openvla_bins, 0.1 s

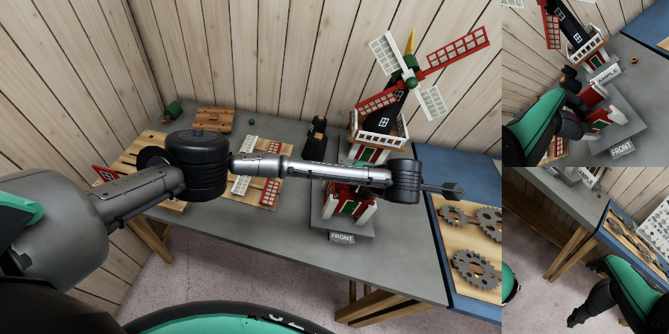R 464 507 430, 0 64 77, 29 -73 61, 96, tips 15 -12 123, 21 106 124, 4 106 125, -13 107 122, -28 104 102. L 274 73 573, -3 64 76, -19 75 -64, 1, tips 15 -37 124, 24 -53 125, 6 -53 125, -10 -43 56, -22 -42 51. Base. Head 17 49. Camera 1454, 0 -65 -76

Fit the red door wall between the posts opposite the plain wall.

128 128 128 128 128 128 255 128 128 128 128 128 128 128 128 128 128 128 128 128 128 128 128 133 133 128 127 127 1 128 128 128 128 128 128 128 128 128 128 128 128 128 128 128 128 128 128 128 128
